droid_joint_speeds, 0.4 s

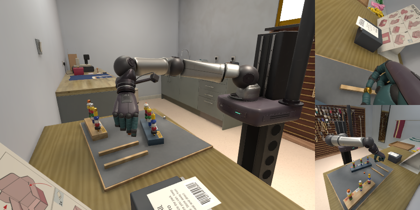R joints 27 81 91 66 -56 67 -49, 644 174 83, 1 0 -100, 13 99 0, 3, tips 18 33 106, 18 58 108, 6 44 64, -10 42 57, -22 41 52. Torso joints 659. Base. Camera 704 667 334, -27 -92 -30, -96 29 -2

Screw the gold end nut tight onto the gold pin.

[0.04, 0.02, 0.16, -0.06, 0.14, 0.54, -0.61, 1.00, 0.000, 0.000, 0.000, 0.000, 0.000, 0.000, 0.000, 0.000, 0.000, 0.000, 0.000, 0.000, 0.000, 0.000, 0.000, 0.001, 0.000, 0.000, 0.000]
